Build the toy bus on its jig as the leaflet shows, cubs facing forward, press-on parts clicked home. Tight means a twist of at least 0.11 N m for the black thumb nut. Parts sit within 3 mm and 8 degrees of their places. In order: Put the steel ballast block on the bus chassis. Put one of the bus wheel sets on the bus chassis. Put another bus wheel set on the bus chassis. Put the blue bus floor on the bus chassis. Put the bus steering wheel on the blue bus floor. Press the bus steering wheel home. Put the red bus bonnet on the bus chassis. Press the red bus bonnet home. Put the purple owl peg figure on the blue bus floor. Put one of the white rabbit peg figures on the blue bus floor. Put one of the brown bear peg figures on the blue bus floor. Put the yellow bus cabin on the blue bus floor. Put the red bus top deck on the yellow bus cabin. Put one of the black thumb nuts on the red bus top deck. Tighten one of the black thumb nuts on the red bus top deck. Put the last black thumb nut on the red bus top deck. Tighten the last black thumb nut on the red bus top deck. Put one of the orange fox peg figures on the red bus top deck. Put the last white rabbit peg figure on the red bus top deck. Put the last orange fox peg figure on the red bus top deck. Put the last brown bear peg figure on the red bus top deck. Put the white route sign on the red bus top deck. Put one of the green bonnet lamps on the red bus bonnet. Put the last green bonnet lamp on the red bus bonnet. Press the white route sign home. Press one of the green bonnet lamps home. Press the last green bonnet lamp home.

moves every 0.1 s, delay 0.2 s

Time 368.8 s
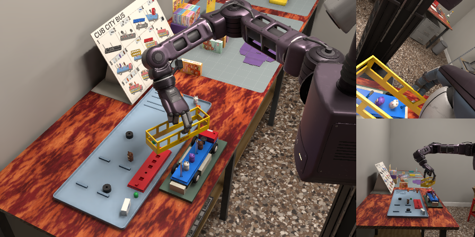C541 R504699468499600501565501424053t512504605i520570605m505570605r491536547l482535543e542639514

R513540498500485499500
R505534499
R501521499t502521499
hold
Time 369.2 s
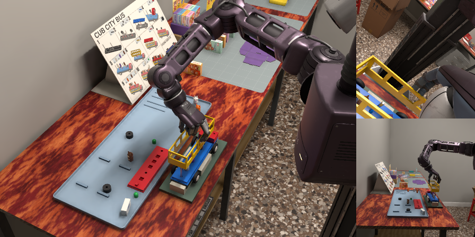C541 R513711467500600500589500454053t512504605i520570605m505570605r491536547l482535543e536637509

hold
hold
R502501499501500500500
R502504499
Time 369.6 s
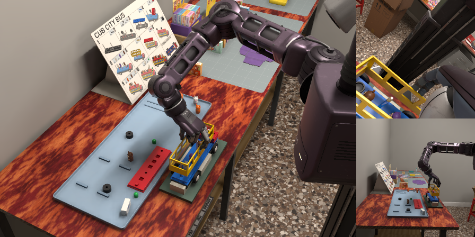C541 R513715467500600501589500454053t512504605i520569605m505570605r491536547l482535543e536638508

R502506499502501500500
R501506499
R501507499
R501509499
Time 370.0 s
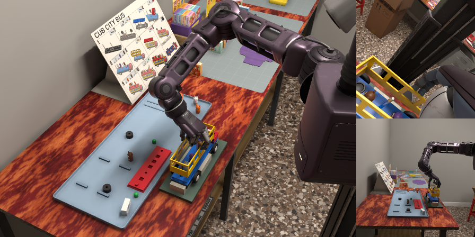C541 R513717467500600502588501453053t512504605i520569605m505570605r491536547l482535543e535639508

R501511499
R501513499
R501511498
R500508499
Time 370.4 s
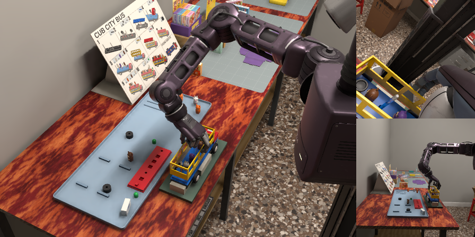C541 R513721467500600503588501453053t512504605i520569605m505570605r491536547l482535543e534642507

Re498500498
R501501499
hold
R501500499
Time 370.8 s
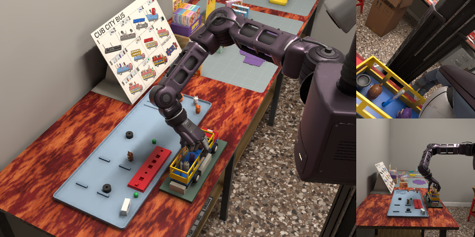C541 R513724467500600502588501453053t512504605i520569605m505570605r491536547l482535543e534642506

hold
R500500499
R501502499
hold
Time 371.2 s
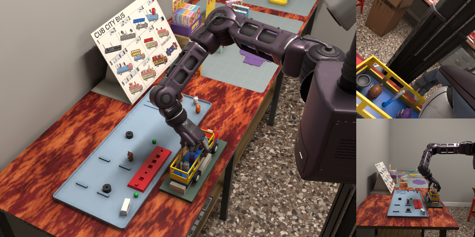C541 R513724467500600502588501453053t512504605i520569605m505570605r491536547l482535543e534643506

R501501499
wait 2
Rt501511500i499494500m500495500
Rt500501500i500500501m500500501
Rt500498500i500502500m500502500
Rt500496500i500504500m500504500
Rt500496500i500504499m500504499
Ri500506500m500506500r500500501l500500501
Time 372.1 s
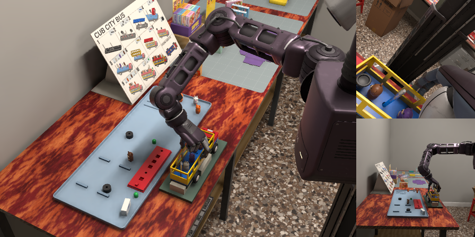C541 R514725467500600502588501453057t512502605i520571606m505571605r491536547l482535543e533643506

Rt500501500i500505500m500505500r500500503l500500502
Rr500499503l500499502
R500494499500502499500r500498505l501498505
R499485499500506499500r500499503l500499503
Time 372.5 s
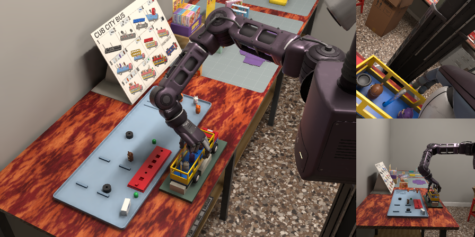C541 R514725467500600503588501453065t512500605i520578606m505578605r491535549l481534544e533643506

R495480499500516500500r500500503l500500503
R490483500500529501500r500500502
R486490500500538500500l501499502e518495515
R484495500500542500500r500500502l501499502e519500514
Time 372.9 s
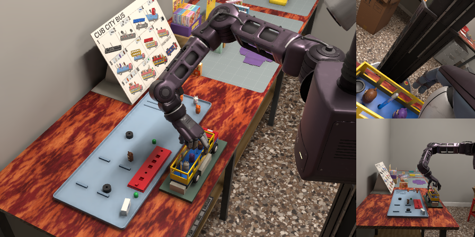C541 R511719466501600502577501436065t512500605i520578606m505578605r492534553l481533548e537641510

R484498500500542500500e521504515
R485500500500543501500r500500501
R485501501500543501500
R484501500500542501500
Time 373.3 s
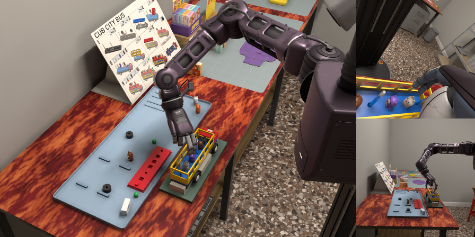C541 R505718467502600502530501404065t512500605i520578606m505578605r492534555l482532550e545642515

R484502500500542501500
R485503500500542501500
R486503500500541501500
R488503499500536501500
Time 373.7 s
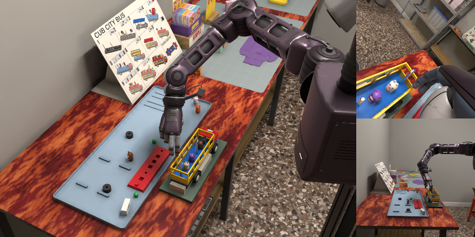C541 R499719468502600501472501404065t512500605i520578606m505578605r492534555l482532550e551641519

R490502498500528501500
R493501498499520500500
R495500499499515500500
R496501499500513500500
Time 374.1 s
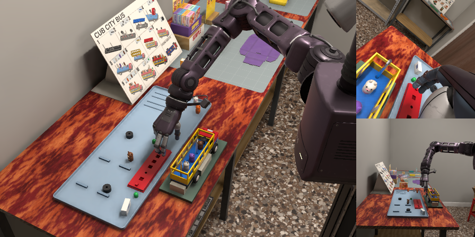C541 R494720467501600500437500422065t512500605i520578606m505578605r492534555l482532550e549635518

R495501499501516500500e511520508
R493502499501522499500
R490504505501531500500
R486504501501537501500e507536501
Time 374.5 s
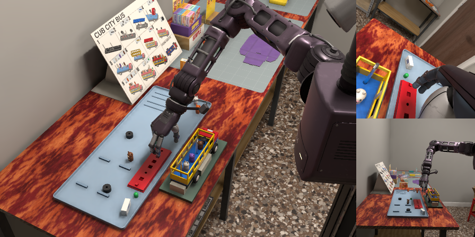C541 R492721467502600500421501438065t512500605i520578606m505578605r492534555l482532550e551640519

R483506500501542501500e499534496
R483507500500544501500
R483510500500544502500
R484514500501543501500e475521480
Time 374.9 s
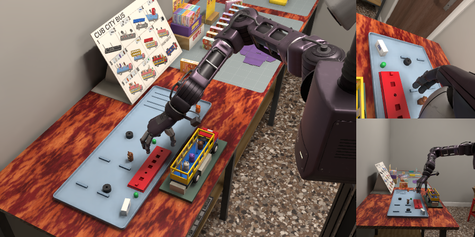C541 R486723468501600500401501487065t512500605i520578606m505578605r492534555l482532550e550652517

R486520500501538500500e473519477
R489527499501530500500e476519477
R493526499501519500500
R498515499
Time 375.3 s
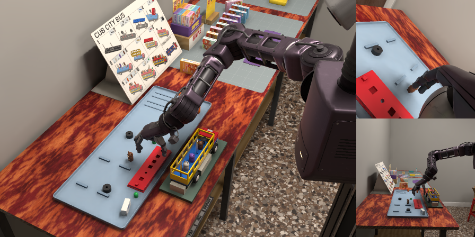C541 R481729468501600500406501533065t512500605i520578606m505578605r492534555l482532550e543658511

R500504499500502501500
hold
R501499499500500500500
hold
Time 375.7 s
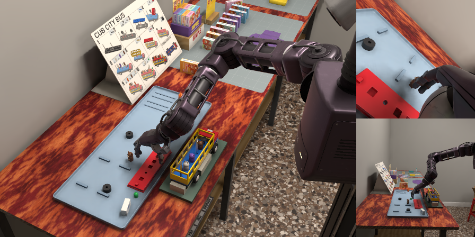C541 R480735468500600500410500544065t512500605i520578606m505578605r492534555l482532550e539663507

hold
R500512499t500503500i500497500m500497500
R500524500500501499500t501504500i500498500l500500499
R501528499t500502500i500498500l500501500
R501520499t500506500i500497500m500496500r500500499l500500499
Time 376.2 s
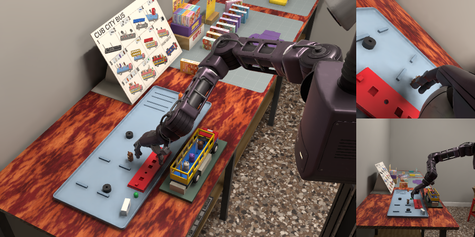C541 R480739468501600500410501544061t512503605i520576606m505576605r492534555l482532550e539665506

R501511499t500499500i500499500m500500501r500499500l500500501
Rt500499500m500501500
Rr500500501
hold
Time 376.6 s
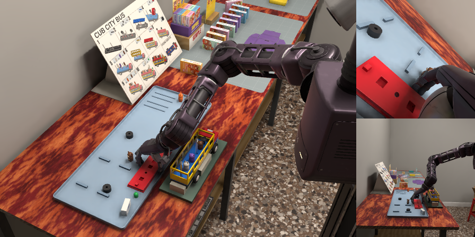C541 R480745468501600500411501545058t512504605i520575606m505575606r492533555l482533550e539668504

Rl500500499
Rt500503500i500496500m500495500
hold
Rt500503500i500496500m500495500
Rt500503500i500496500m500495500
Rt500500499i500496500m500495500
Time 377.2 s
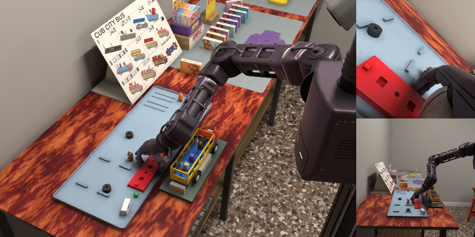C541 R480745468501600500411501545053t512506605i520572606m505572605r492534556l482533550e539668504

Rt500499500i501500500m500499500
Rt500510500i500498500m500497500r500500499
Rt501520499i499493500m500494499r500500497l501500498
Rt501525497i499489499m500490498
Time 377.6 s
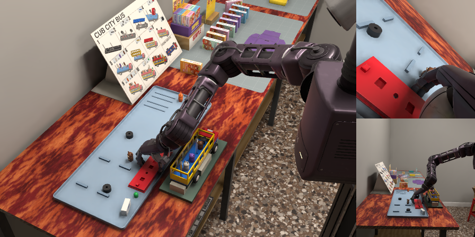C541 R480745468501600500411501545052t513505605i520570606m505569605r492534556l482533550e539668504

Rt501522497l501501498
R500494499t501523496i499487498m500487497r500500498l501500498
R500484499r500500498l501500498
R500468499r500500498l500500498e500481509
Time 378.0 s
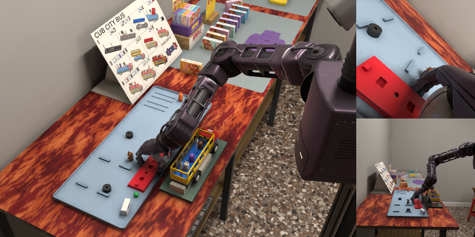C541 R480744468501600500411501545048t512508605i520569606m505569605r492534553l483533547e539668504

R501453499e501474512
R503445499500494500500r500500498l500500498e506470516
R506444498500485500500e513468520
R510452498500474500500
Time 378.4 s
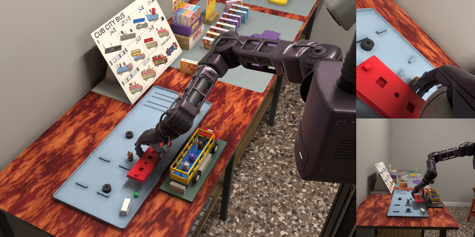C541 R480728468501600500410501543048t512507604i520569605m505569605r492534551l482533545e540659509

R514466498500466500500t502524496r500501498l500501499
R515478499500461500500
R515486499500460500500
R515491498500459500500
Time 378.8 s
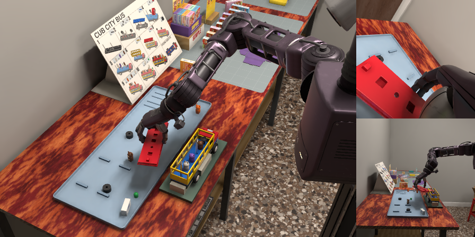C541 R484714468501600501400501502048t512508604i520569605m505569605r492534548l482534544e549649517

R516494498500459500500e518483510
R514496498500464500500
R510498499500471500500r500501499l500501499
R508500499500476500500
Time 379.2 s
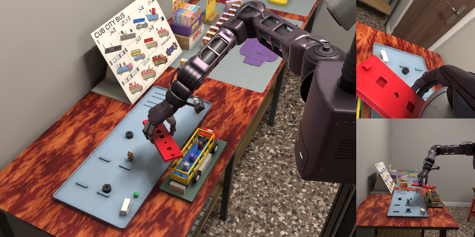C541 R490711468500600501413501451048t512508604i520569605m505569605r492534548l482534543e556643521

R507500499500479500500
R510500499501476499500
R512500499501469499500
R514500498500462500500
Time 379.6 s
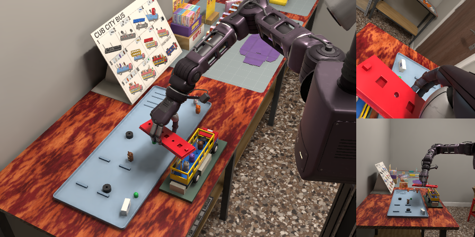C541 R494711468500600501433501426048t512508604i520569605m505569605r492535547l482535543e557642522

R515500497499460500500
R516499497499459500500
R516499498500459500500e487503494
R515500498500459500500e484502492
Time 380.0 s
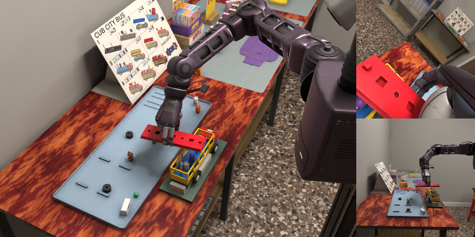C541 R499711467500600501478501402048t512508604i520569605m506569605r492535547l482535543e555644521

R515500498500459500500e482500491
R515500498500459500500
R515500499501459500500
R515501498501459500500e480496488
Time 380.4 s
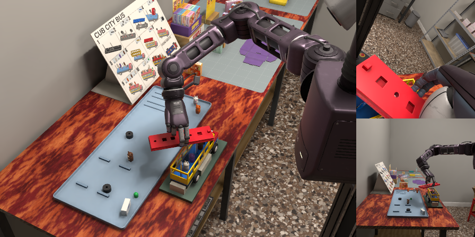C541 R505711467499600500533501406048t512508604i520569605m505569605r492535547l482535543e549644518

R515502498500460500500e477485486
R514502498500463500500e476481485
R512503499500468499500
R509503499501477500500
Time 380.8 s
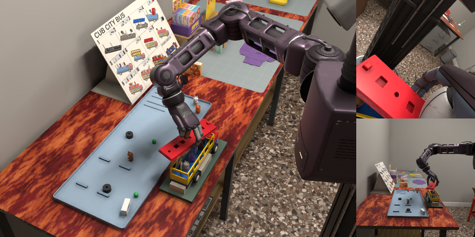C541 R511712467499600500577501437048t512508604i520569605m505569605r492535547l482535543e540640512

hold
R502499499500497500500
R501499499
hold
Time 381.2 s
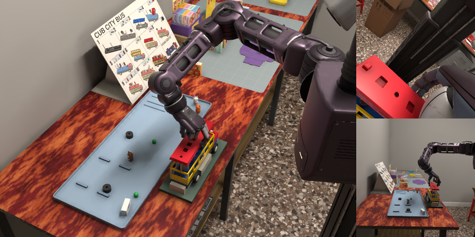C541 R513713467499600500589501454048t512508604i520569605m505569605r492535547l482535543e538640510

hold
hold
R501502499
R501505499499500501500
R501507498498500501500
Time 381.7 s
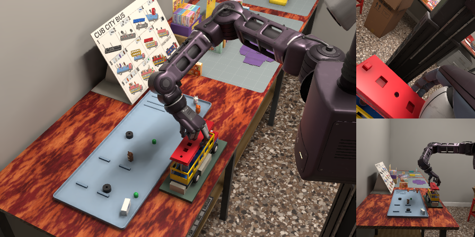C541 R513713467500600500589500454048t512508604i520569605m505569605r492535547l482535543e538640510

R501507498497500501500
R501507499e495494497
R500506499499500500500e494492496
R499506499
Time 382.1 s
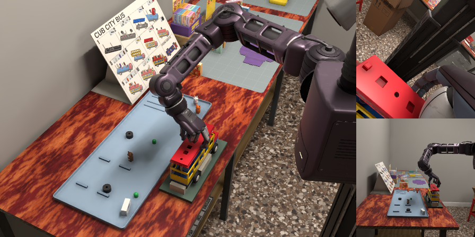C541 R513716466499600497589499454048t512508604i520569605m505569605r492535547l482535543e538641510

R501507499
R501507499
R501506499
hold
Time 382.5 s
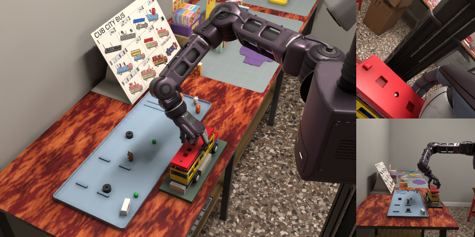C541 R513719467499600496589499454048t513508604i520569605m506569605r492535547l482535543e536641509

Ri500489499m499488497r499501500
hold
hold
R500503500
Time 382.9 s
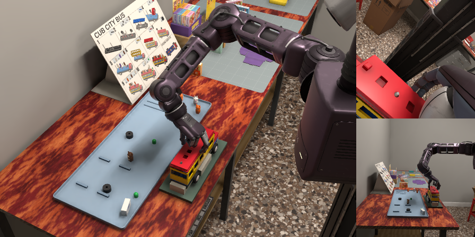C541 R513720466499600496589499454048t513508604i520569605m505569605r491536547l482535543e536641509

R500506500
R501506499
hold
hold
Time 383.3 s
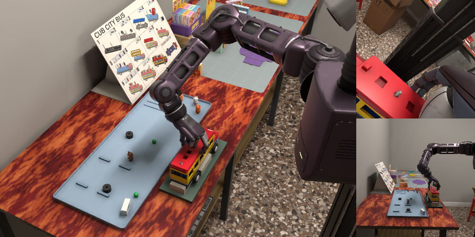C541 R513722467499600496589499454048t513508604i520569605m505569605r491536547l482535542e536642508

hold
Rt501518498i499491499m500491498
Rt500506500i500497500m500497500
Rt500499500i500501500m500501500
Rt500497500i500503500m500503500
Rt500496500i500505500m500505500
Rt500494500i500508500m500507500r500500501l500499503
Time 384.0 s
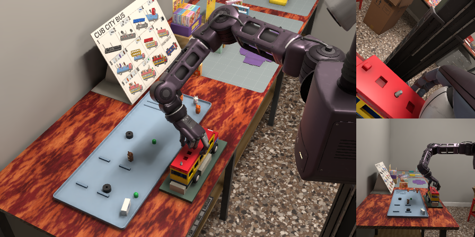C541 R513722467499600496589500454052t512506604i520570605m505570605r491536547l482535542e536642508

Rt500497500i500505500m500505500r500498505
Rr500499504l500498505
R500498499t500501500r501498504l500499502
R499490499r500499503l500500501
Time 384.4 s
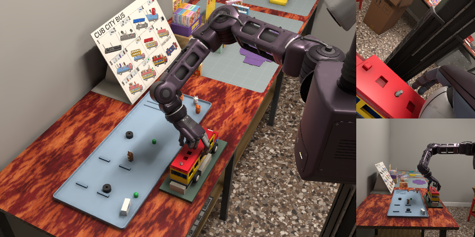C541 R513722467499600496589500454063t512501604i520577606m505577605r491535550l482534545e536642508

R497481498500504500500l501500501
R488480495500518501500r500500502e506490506
R478485492500533500500e506494506
R471493490500541500500r500500501l500500501e505498504
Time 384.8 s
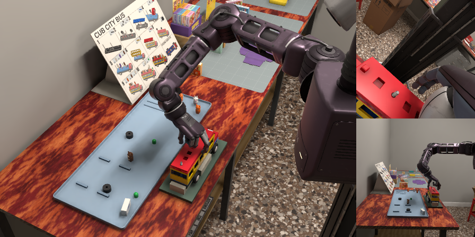C541 R512717466499600496587499450063t512502604i520577606m505577605r491533554l482533547e537640510

R470500489500543500500r500500501l500500501e505502504
R470505489500543500500l500500502e504505503
R470507489500543500500e504509503
R470508490500543500500e503507502
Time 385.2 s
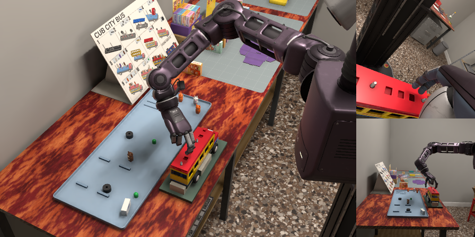C541 R501715463497600498549500413063t512502604i520577606m505577605r492533555l482533549e538640511

R470509490500543500500
R470509489500543500500
R470510489501543500500
R470509489501543501500e486491489
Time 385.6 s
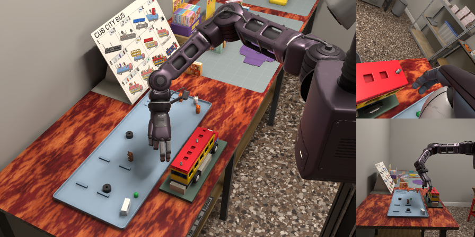C541 R488718459498600500492500400063t512502604i520577606m505577605r492533555l482533550e538642510

R471508489500541501500e478479479
R478506490499532501500e475475474
R486502493499520501500e477473473
R493502496500512500500e486484482
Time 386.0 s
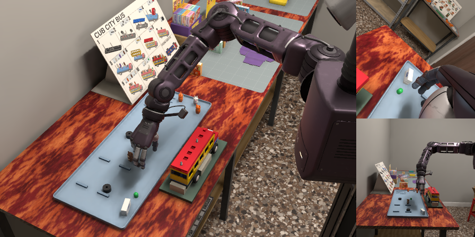C541 R478722456499600502444501417063t512502604i520577606m505577605r492534555l482533550e533638506

R496501497500509500500e496499495
R493503496500513500500
R486504495500520500500
R477505495500531500500
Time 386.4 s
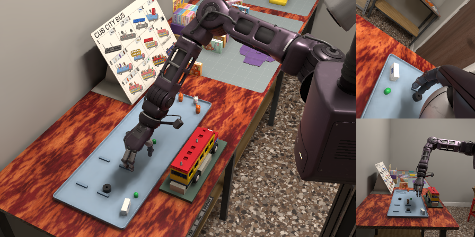C541 R474723454499600501428500431063t512502604i520577606m505577605r492534555l482533550e527632499

R471506492500538501500
R468508490500543501500e488534480
R469509490500544501500e481525470
R470510489499543501500
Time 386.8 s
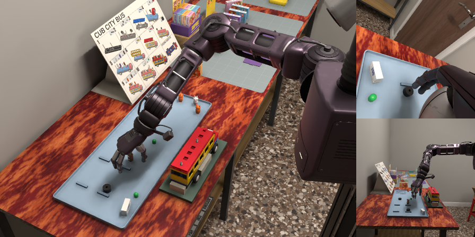C541 R466725452500600501408500461063t512502604i520577606m505577605r492534555l482533550e529647501

R470512489499543501500
R474516490500538501500
R479518492500530500500
R489513494501517500500
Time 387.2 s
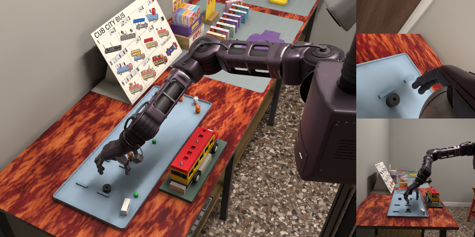C541 R453729449500600500402500519063t512502604i520577606m505577605r492534555l482533550e521657488

hold
R501500499501501501500
hold
R501499499500500500500
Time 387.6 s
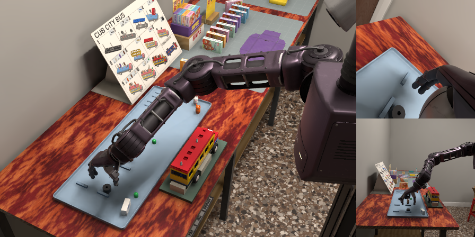C541 R448734447500600501411500545063t512502604i520577606m505577605r492534555l482533550e517663476

R501506499t500512500i499489500m500488500
R501518499e500508492
R502526499500500500500t500511500i500490500m500490500
R502523499i500499500m500497500
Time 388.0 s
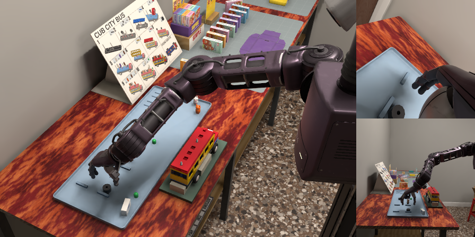C541 R448736447500600500411500545051t512507605i520571606m505571606r492533555l482533550e517664475

R502515499t500502500i500497500m500498500
Rt500504499i500495499m500496499
Rt501513497i499490498m500492498r500500498l500500498
R500499499t500499500i500501500m500501500r500501500l501500500
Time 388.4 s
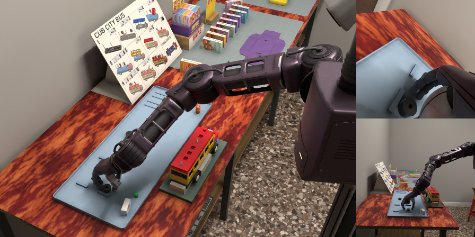C541 R448744447500600500411500546037t512515605i520565606m505564605r492534555l482533550e518668472

Ri500503501m500503501
Rr500500501l500500501
Rt500503500i500495500m500496500
Rt500505500
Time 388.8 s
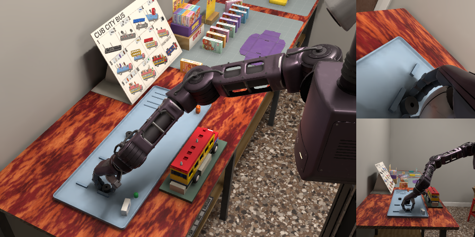C541 R448744447500600500411500546032t513518604i520563605m505563605r492534555l483533550e518668472

Rt500505500i500494500m500495500
Rt500504500i500495500m500495500
Rt500504500i500495500m500495500
Rt500504500i500494500m500495500
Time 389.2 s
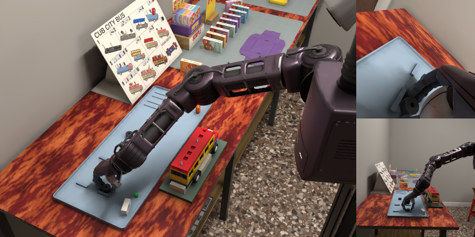C541 R448744447500600500411500545025t513520604i520557606m505558605r492534556l482533550e518668472

Rt500499500i500499500m500495500
Rt500503499i500497499m500499499
Rt501509498i499496498m500499499r500500499l500500499
Rt501514497i499494498m500497498r500500497l501500498
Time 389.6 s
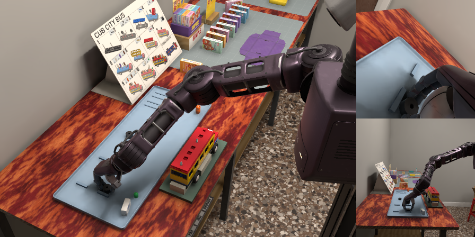C541 R448744447500600500411500545022t512520605i520555606m505553606r492534556l482533550e518668472

R501498499m500496498
R503489499500498500500t502513497i499493498m500495498l501500498
R505479499500494500500t502512497r500500498l500500498
R513472500500481500500r500500498l500500498
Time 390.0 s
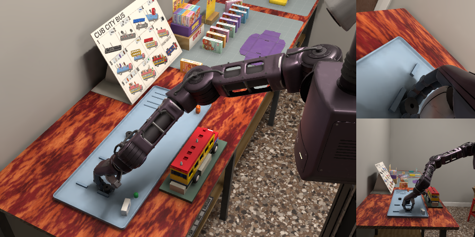C541 R448744447500600500411500545019t512522604i520555605m505554605r492534553l483533548e518667473

R522472501500469500500r500500498l500500498e511473544
R527475501500461500500e515472546
R528480500500460500500r500500498l500501498e517475540
R528484500500459499500e516476533
